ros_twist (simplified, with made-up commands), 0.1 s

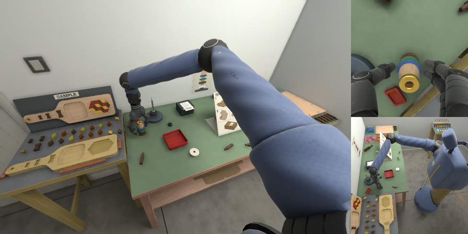R 855 1 48, 1 0 -100, -57 82 0, 71, tips 0 -47 176, 15 47 178, -15 47 178. Base. Head -17 39. Camera 141 -29 698, 74 -23 -63, -30 -95 0

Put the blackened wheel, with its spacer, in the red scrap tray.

twist: {linear: {x: 0.002, y: 0.001, z: 0.189}, angular: {x: 0.00, y: 0.00, z: 0.00}}
gripper: {position: 0.072}
thumb: {thumb_x: 0.000, thumb_y: 0.000, thumb_z: 0.000}
index: {index_x: 0.000, index_y: 0.000, index_z: 0.000}
middle: {middle_x: 0.000, middle_y: 0.000, middle_z: 0.000}
cmd_vel: {linear: {x: 0.000, y: 0.000}, angular: {z: 0.00}}
head: {pan: 0.00, tilt: 0.00}
